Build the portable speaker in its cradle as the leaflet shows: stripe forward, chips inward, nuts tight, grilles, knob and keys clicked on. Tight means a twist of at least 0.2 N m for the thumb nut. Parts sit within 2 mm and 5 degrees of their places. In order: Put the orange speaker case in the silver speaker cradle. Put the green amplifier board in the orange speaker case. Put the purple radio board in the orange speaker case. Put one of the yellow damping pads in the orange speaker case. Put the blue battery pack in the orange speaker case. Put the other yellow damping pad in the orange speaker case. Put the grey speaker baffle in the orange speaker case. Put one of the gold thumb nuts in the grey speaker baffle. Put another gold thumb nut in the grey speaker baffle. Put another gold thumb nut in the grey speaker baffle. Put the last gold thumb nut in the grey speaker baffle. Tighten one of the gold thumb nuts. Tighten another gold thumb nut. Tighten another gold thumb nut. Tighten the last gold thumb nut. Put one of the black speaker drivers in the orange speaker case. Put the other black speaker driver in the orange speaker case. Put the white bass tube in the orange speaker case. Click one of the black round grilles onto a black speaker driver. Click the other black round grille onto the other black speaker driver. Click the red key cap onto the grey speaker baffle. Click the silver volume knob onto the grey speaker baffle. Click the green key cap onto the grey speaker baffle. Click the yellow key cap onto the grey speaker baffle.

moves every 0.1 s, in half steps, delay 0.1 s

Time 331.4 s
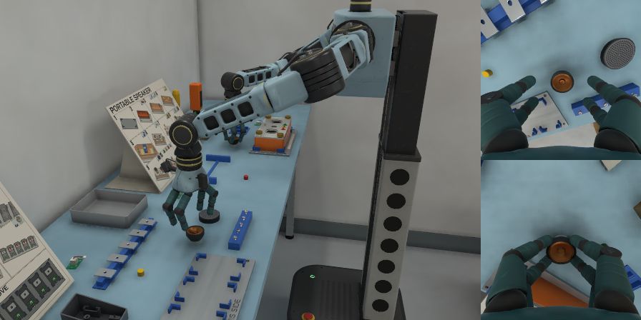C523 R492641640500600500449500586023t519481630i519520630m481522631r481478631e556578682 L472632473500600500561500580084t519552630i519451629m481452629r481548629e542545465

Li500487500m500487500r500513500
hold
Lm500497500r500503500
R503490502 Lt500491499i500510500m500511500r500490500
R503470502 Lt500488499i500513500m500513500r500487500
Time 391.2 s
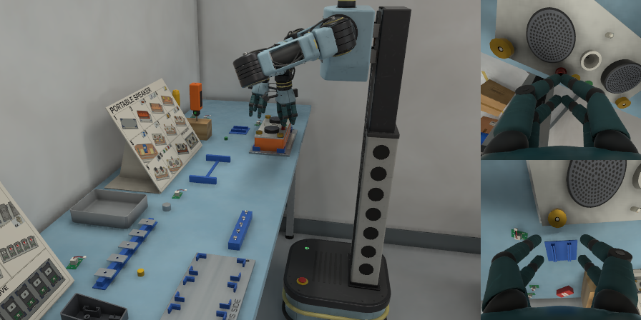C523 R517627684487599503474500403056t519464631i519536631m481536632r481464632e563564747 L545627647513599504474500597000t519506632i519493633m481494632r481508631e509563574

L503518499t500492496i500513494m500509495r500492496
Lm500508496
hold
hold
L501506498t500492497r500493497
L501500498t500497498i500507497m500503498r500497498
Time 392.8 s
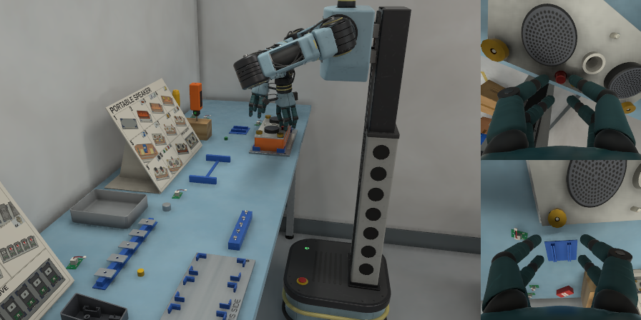C523 R516627684487599503474500403056t519464631i519536631m481536632r481464632e563564747 L545630647513599504474500597028t519519631i519474631m481482631r481518631e510564575

Li500512499
R503500499 Lt500496500i500506499
Li500505500
Li500501500m500502500r500499500
Li500501500r500499500
Li500501500r500498500
L501494498t500499500
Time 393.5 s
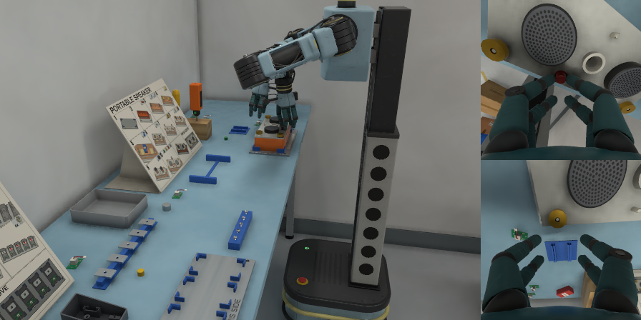C523 R517627684487599503474500403056t519464631i519536631m481536632r481464632e563564747 L545630647513599504474500597014t519515631i519484631m481487631r481513631e510564575

L501490498m500501500
Li500501500
hold
Li500502500m500499500r500502500
hold
Li500501500
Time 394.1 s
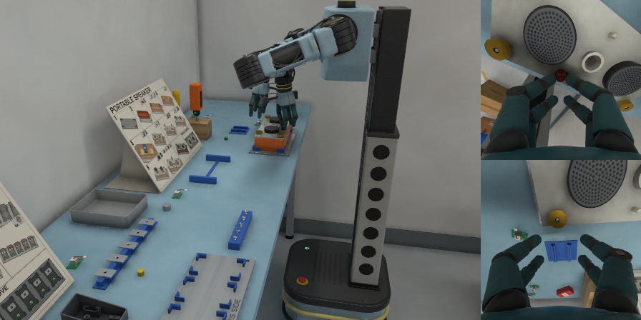C523 R517627684487599503474500403056t519464631i519536631m481536632r481464632e563564747 L545629647513599504474500597012t519514631i519486631m481488631r481513631e510564574

Lm500499500
R492498486t500512500i500488500m500488500r500512500 Lt500507500i500492500m500492500r500508500
R475498464 Li500493500
R452500436t500512500i500488500m500487500r500513500 L499486495
R430500411t500502499i500497499m500496499r500504499 L493462489500502500500r500503500
R423498402t500502499i500497499m500496499r500504499 L476454467500504500500
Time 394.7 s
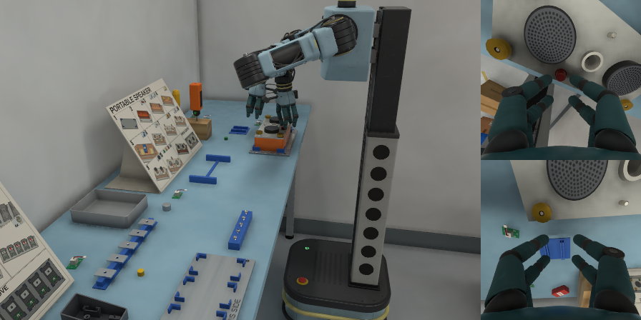C523 R512628678487599503474500403033t519476631i519525631m481524632r481476632e558565743 L545627646513599504474500597025t519521631i519480631m481480631r481521631e510564574

R428498406501498503500t500502500i500497500m500496499r500503499 L453462434500508500500
R447496426t500503500i500497500 L431480405500512500500
R470496454 L418490388500514500500
Rt499500500i500500501m500499500r500500501 L414496383500514500500
R497498493t500500501i500499500m500501500 L412498382500514500500
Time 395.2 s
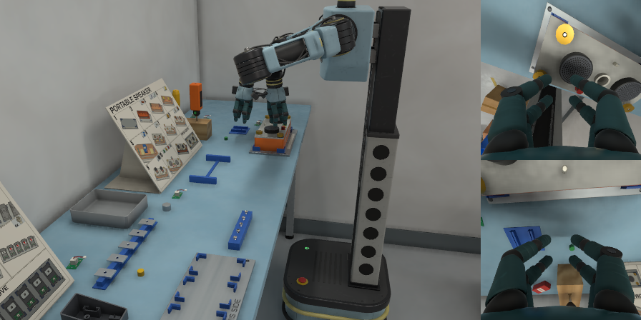C523 R500627663487599504475500403028t519478631i519522631m481520631r481479631e546568728 L533622631513599504480499598026t519521631i519479631m481479631r481521631e510557558

Rt500500501 L412500382497514501500
R502500501500500500500t500501500 L411500381497516501500
Rr500500499 L410500378497516501500
Rt500500499 L411500376499516502500e562466421
L414500376499514502500
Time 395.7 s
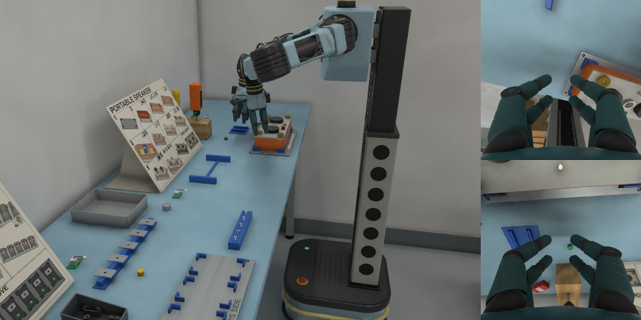C523 R500627662486599504475500403026t518479631i519522631m481521631r481478631e545568727 L515622607514599502491499600026t519521631i519479631m481479631r481521631e522550535

L418500376499514502500
L424498375497514501500
L428498371497516501500
L433498366497516501500
L438500362499514502500
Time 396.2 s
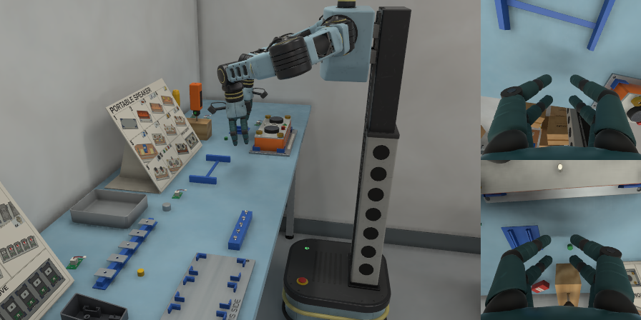C523 R500627662486599504475500403027t518478631i519521631m481521631r481478631e545568727 L499622581514599501501499600026t519521631i519479631m481479631r481521631e534546523

L444500361499514502500
L446498360499514502500
L448498361497516501500
L451498361497516501500
L451498361497516501500
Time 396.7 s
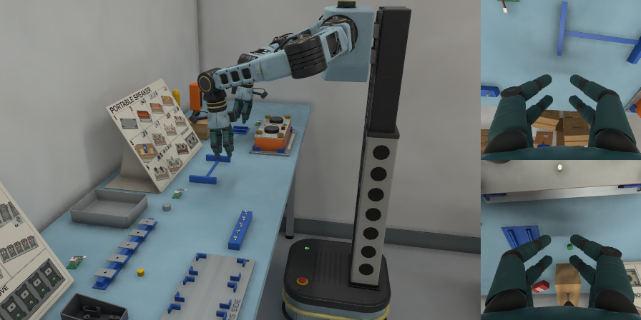C523 R500627662486599504475500403027t518478631i519521631m481521631r481478631e545568727 L487622553514599500511499599026t519521631i519479631m481479631r481521631e543544517

L451500361498514499500
L451502361497514501500
L450510362497514501500e473500514
L456524380497514501500
L465542407
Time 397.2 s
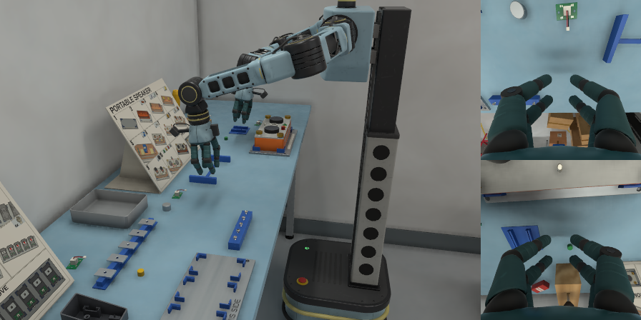C523 R500627662486599504475500403027t518478631i519521631m481521631r481478631e545568727 L477623525514599498521498598026t519521631i519479631m481479631r481521631e542544517

L478546440496508502500
L491534469
hold
L501504498
hold
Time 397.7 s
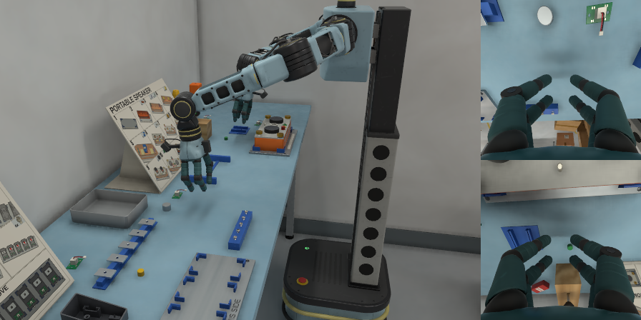C523 R500628662486599504475500403027t518478631i519521631m481521631r481478631e545568727 L473630514514599497525499597026t519521631i519479631m481479631r481521631e537546521

hold
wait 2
R501500503 L502498504
R501500505 L501498505
hold
hold
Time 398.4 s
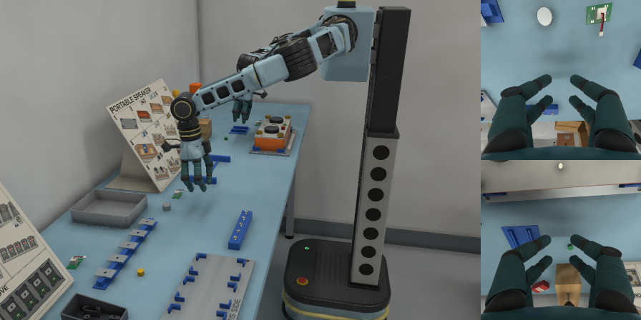C523 R500628662486599504475500403027t518478631i519521631m481521631r481478631e545568727 L473630515513599496526500597026t519521631i519479631m481479631r481521631e537546521

hold
hold
B504501500
B514504500
B526507499
L495502501501500498500 B535509499
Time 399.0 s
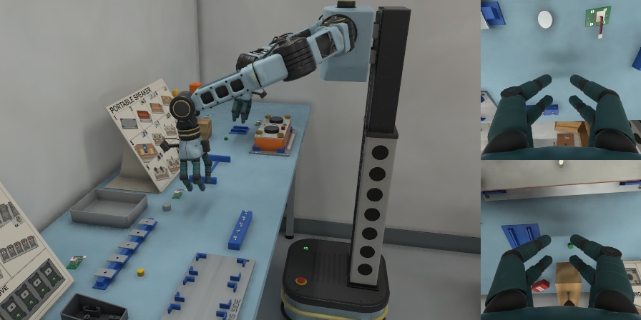C523 R498627663486599504475500403027t518478631i519521631m481521631r481478631e543568727 L471629515513599496525500597026t519521631i519479631m481479631r481521631e534546521

B538510499
B534509499
B523506499
B510502500
hold
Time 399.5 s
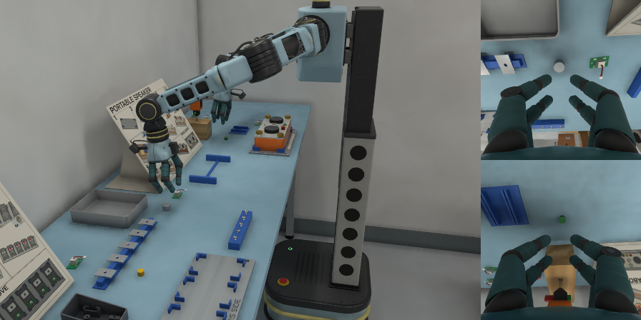C523 R478628662487599504474500403027t518478631i519521631m481522631r481478631e526568726 L451631514515599497526499597026t519521631i519479631m481479631r481521631e516546520

hold
hold
hold
hold
hold
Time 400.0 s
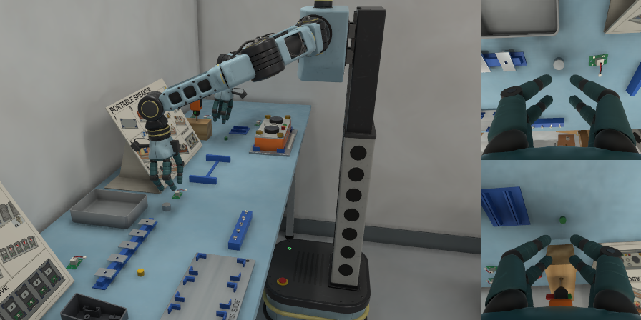C523 R479628662486599504475500403027t518478631i519521631m481522631r481478631e525568726 L452630514514599497526499597026t519521631i519479631m481479631r481521631e515546520

hold
hold
L503498502
hold
hold
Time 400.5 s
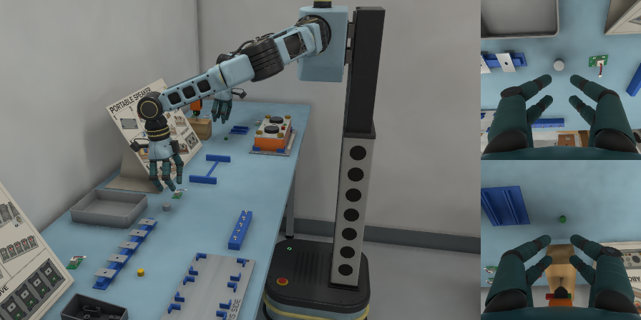C523 R479628662486599504475500403027t518478631i519521631m481521631r481478631e525568726 L452630515514599497526499597026t519521631i519479631m481479631r481521631e516546520

hold
R503502502 L503502502t500502500i500499500m500498500r500501500
R504520500 L505524499t500505500i500495500m500495500r500505500
R507542497 L508548495
R506566494 L508566495499500502500
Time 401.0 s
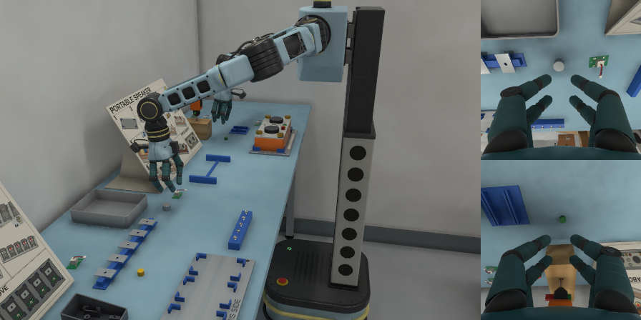C523 R479629662486599504474500403027t518478631i519521631m481522631r481478631e525569726 L452632514514599497526499597031t519524631i519477631m481477631r481523631e515547521

R507578492 L509568493m500498500
R508572495 L507558497
R507558497 L505544499
R506544501 L503526502
R503534502
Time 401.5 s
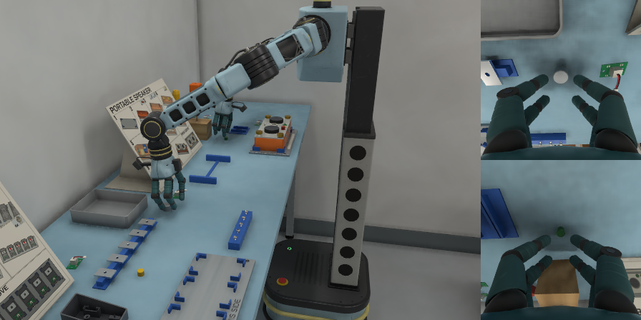C523 R480642661487599504474500403027t518478631i519521631m481522631r481478631e527574723 L453643513514599497526500597035t519526631i519474631m481474631r481526631e512551523

hold
R503510499
hold
hold
R503500502t500504500i500497500m500495500r500504500 L502498501t500495500i500505500m500505500r500495500
R503498502
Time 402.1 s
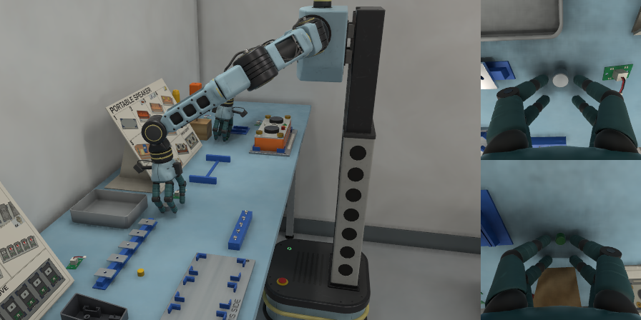C523 R480646661486599504474500403026t518478631i519521630m481522631r481478631e527576722 L453645513513599497526500597035t519526631i519474631m481474631r481526631e512552524

Lt500495500i500505500
R502498501t500504500i500496500m500495500r500504500 Lt500495500i500505500m500505500r500496500
Rt500504500m500495500r500504500 Lt500495500i500505500m500505500r500496500
Rt500504500i500496500 Lt500495500i500505500r500496500
Rt500504500i500496500m500495500r500504500 Lt500501500i500501500m500505500r500496500
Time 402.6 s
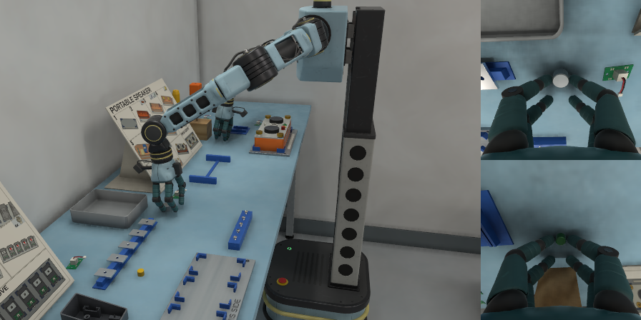C523 R480646661487599504474500403017t518484631i519517631m481515631r481483631e527576723 L453645513513599497526500597022t519519631i519480631m481481631r481520631e512552524

Rt500504500m500495500r500504500 Lm500505500r500496500
Rt500499500i500501500m500495500 Lt500501499i500500499r500496500
Ri500501500m500495500r500504500 Lm500505500r500496500
Rm500495500r500504500 Lm500505500r500496500
Rm500496500 Lt500501500r500496500
